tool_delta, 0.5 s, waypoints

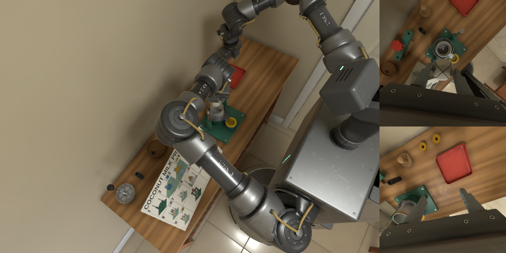R 89 936 760, 0 100 0, 72 0 70, 78. L 13 859 510, 2 98 17, 99 0 -12, 51. Base. Camera 1993, -10 91 41, 99 11 0

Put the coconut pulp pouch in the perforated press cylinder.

R500501501500500500500 L500500500500500500498 B507500496
